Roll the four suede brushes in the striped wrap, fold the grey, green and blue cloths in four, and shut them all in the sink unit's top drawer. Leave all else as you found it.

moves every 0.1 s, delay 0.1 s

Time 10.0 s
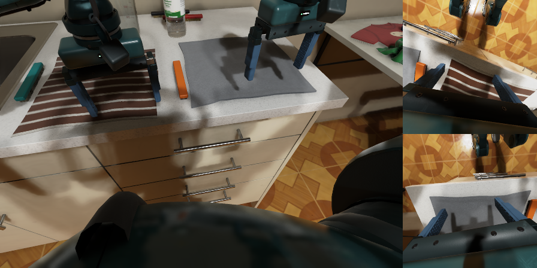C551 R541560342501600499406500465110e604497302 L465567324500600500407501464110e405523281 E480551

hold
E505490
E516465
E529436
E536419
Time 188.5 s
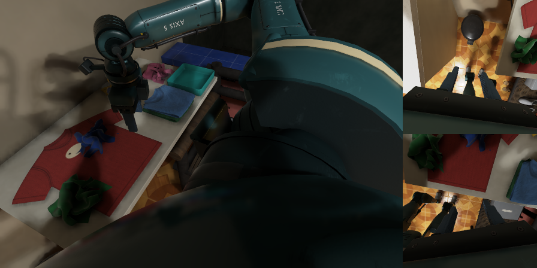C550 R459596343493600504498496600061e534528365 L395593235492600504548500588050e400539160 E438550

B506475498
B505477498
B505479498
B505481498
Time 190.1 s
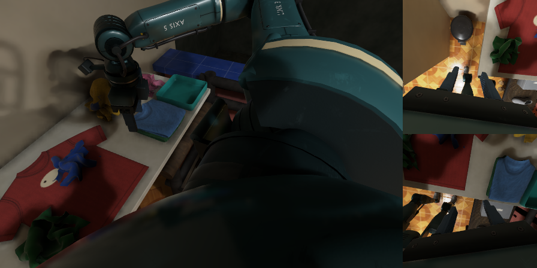C550 R459596343493600504498496600061e534528363 L395593235492600504548500588050e399539158 E438550

E529499
E561498
E595496
E620495
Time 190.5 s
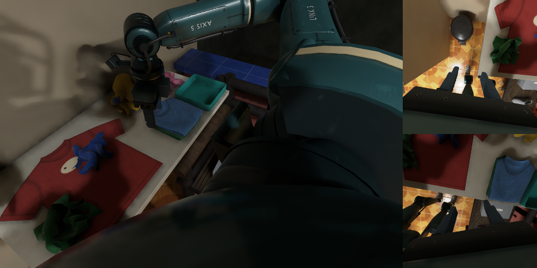C549 R491596351494600506526496596061e569529349 L399593266494600507571500570050e382539190 E454549

E634495
E634495
E619496
E593497
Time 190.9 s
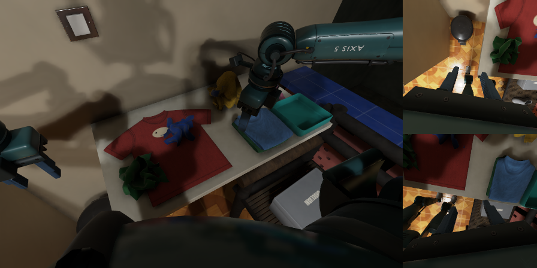C548 R550596341497600508570496572061e617529303 L428594312498600509596500527050e376539254 E484548

E557498
hold
hold
hold
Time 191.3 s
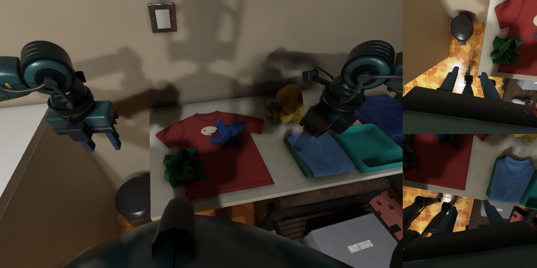C548 R570596330499600508582496556061e628529279 L445594325499600509600500508050e383539279 E495548

hold
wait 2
L502502502500503500500
L504505504499507501497
L506507506499510501500
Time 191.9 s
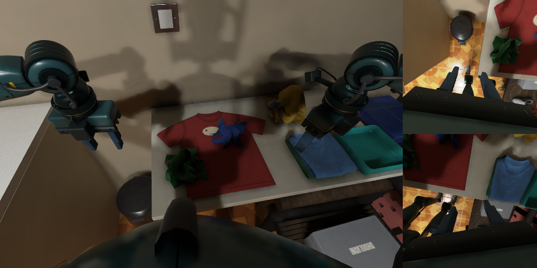C548 R570596330499600508582496556061e628529279 L446594326500600509600500504049e384540280 E495548

L507508507499512501500
L508509508499513501500
L508510509499514501500
L509511510499515501500
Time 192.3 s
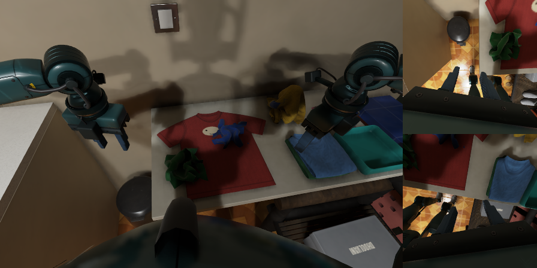C548 R570596330499600508582496556061e628529279 L449598329499600507599502485047e388541285 E495548

L510512510499516501496
L510512510499517501500
L510511510499517501500
L510512510499517500500
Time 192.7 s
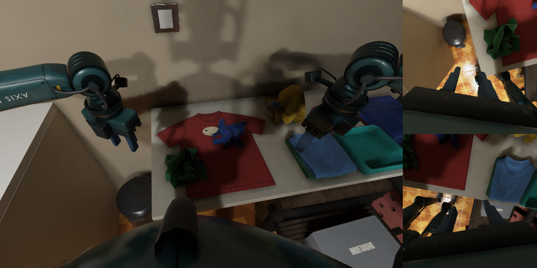C548 R570596330499600508582496556061e628529279 L454604334499600505591503458043e393544290 E495548

L509513510499517500497
L509512510499517501500
L509511510500516501500
L509511509500515500500
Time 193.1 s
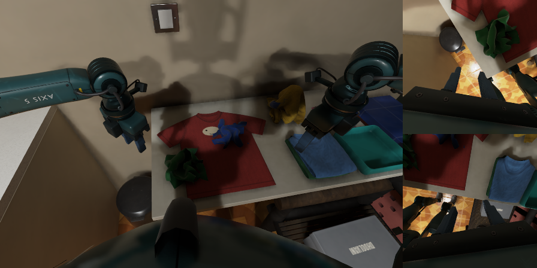C548 R570596330499600508582496556061e628529279 L457609338499600504578503438040e398546294 E495548

L508512508499515500500
L508512508499516501500
L508512509500516500497
L508512509500516500500
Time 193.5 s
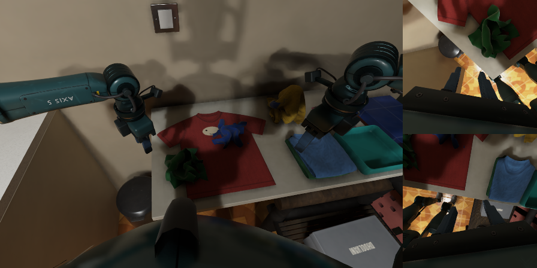C548 R570596330499600508582496556061e628529279 L461614342499600503561503421040e402549297 E495548

L508513509500517500500
L508514509500517500500
L508514509499517500497
L508514508499517500500
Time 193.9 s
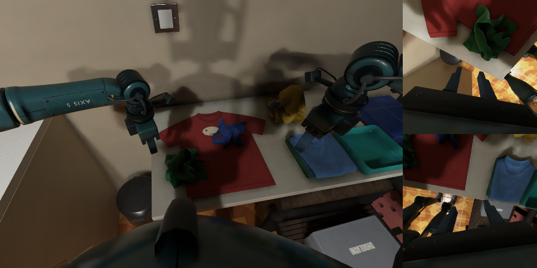C548 R570596330499600508582496556061e628529279 L464620346500600502539502408034e408551300 E495548

L508513508500517500500
L508512508500516500500
L507512508500515500500
L507512507500515500500
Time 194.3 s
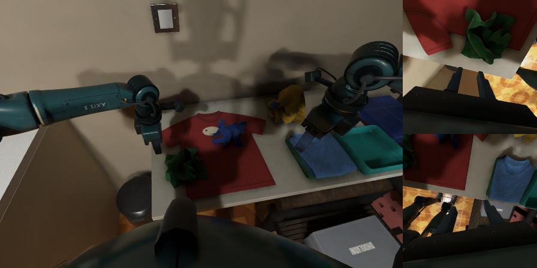C548 R570596330499600508582496556061e628529279 L468627350500600501511501401034e413554302 E495548

L507511506499514500497
L505510506499512500497
L505508505500510500500
L504507504500508500500
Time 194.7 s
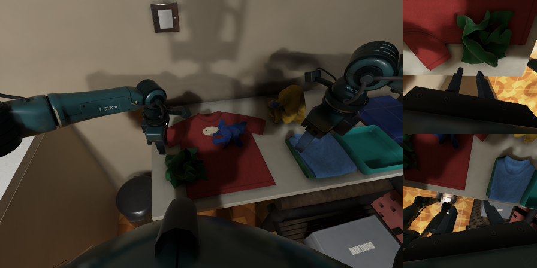C548 R570596330499600508582496556061e628529279 L470631353500600500494500400031e418557304 E495548

L503505503500506500500
L501503502500504500500
hold
hold
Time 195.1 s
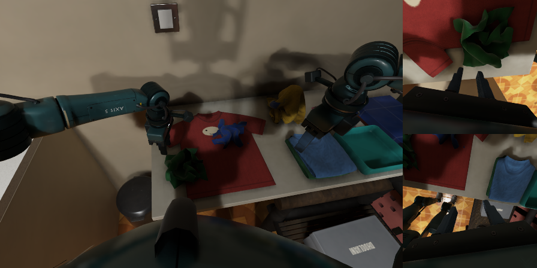C548 R570596330499600508582496556061e628529279 L471633354500600500486500401031e419557304 E495548

hold
L500505500
L500510500
L501515500
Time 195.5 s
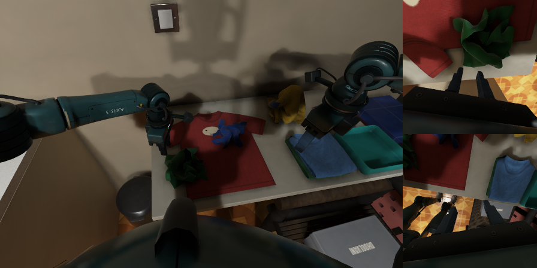C548 R570596330499600508582496556061e628529279 L471635354500600500486500401031e420558304 E495548

L501517500
L500518499
L499517500
L500513500
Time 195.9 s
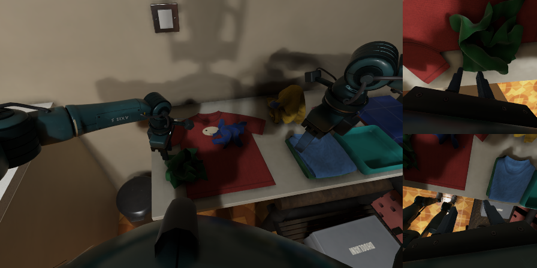C548 R570596330499600508582496556061e628529279 L471643354500600500486500401031e422562304 E495548

L500510500
L500508500
L500507500
L500506500
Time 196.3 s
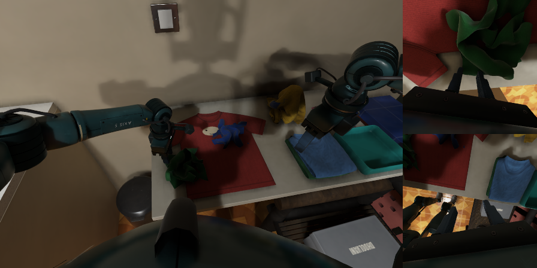C548 R570596330499600508582496556061e628529279 L471647354500600500486500401031e423564303 E495548

L500505500
L500504500
L500504500500500500497
L500503500
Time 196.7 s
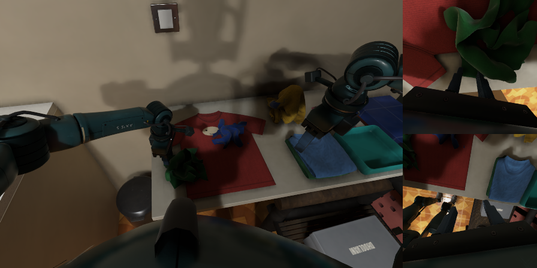C548 R570596330499600508582496556061e628529279 L471648354500600500486500401028e424566303 E495548

L500503500
hold
hold
L500503500500500500495
hold
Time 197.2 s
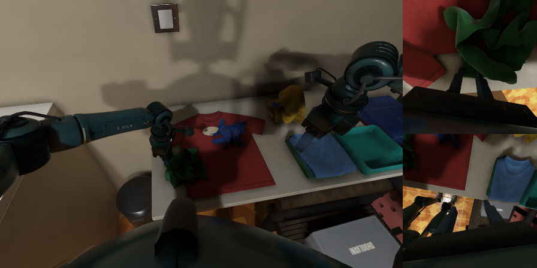C548 R570596330499600508582496556061e628529279 L471649354500600500486500401023e424566303 E495548

hold
hold
L500503499500500500494
hold
hold
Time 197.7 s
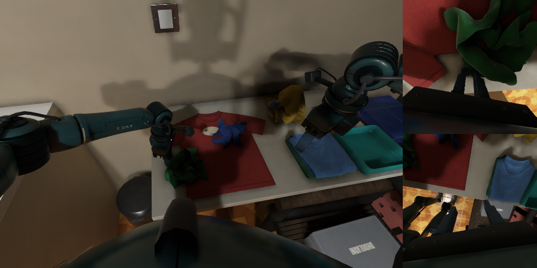C548 R570596330499600508582496556061e628529279 L471648354500600501486501401018e424566303 E495548

hold
L499503499499500500495
hold
hold
hold
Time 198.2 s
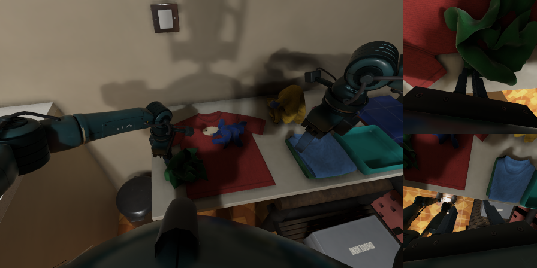C548 R570596330499600508582496556061e628529279 L471648354501600500486500401013e424566303 E495548

L500503499500500501496
hold
hold
hold
L499503499499500500497
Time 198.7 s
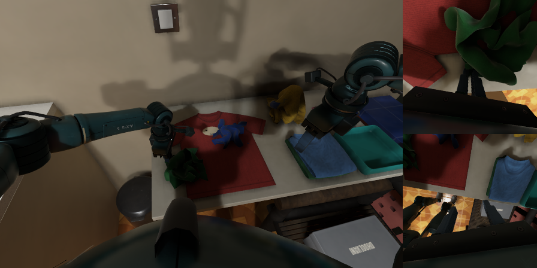C548 R570596330499600508582496556061e628529279 L471648354500600501486501401008e424566303 E495548

hold
L500503499500500500506
hold
L500503499500500500497
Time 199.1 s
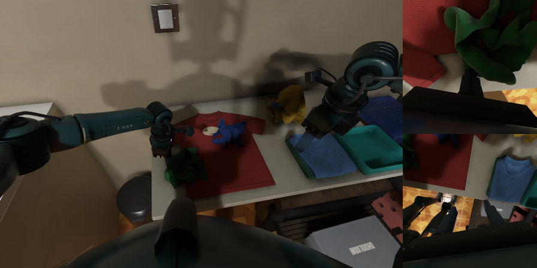C548 R570596330499600508582496556061e628529279 L472648354500600500486500401005e424566303 E495548

L499503500500500500497
hold
hold
hold
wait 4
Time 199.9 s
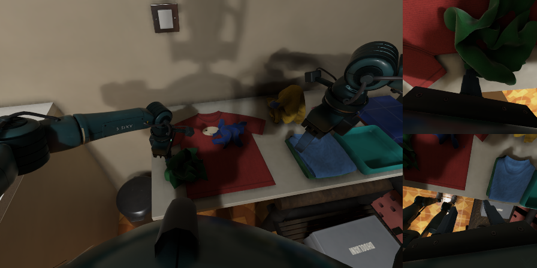C548 R570596330499600508582496556061e628529279 L471648354501600501486501401000e424566303 E495548

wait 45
L499501499
L498499499
L497496500
L497494501
L497493501
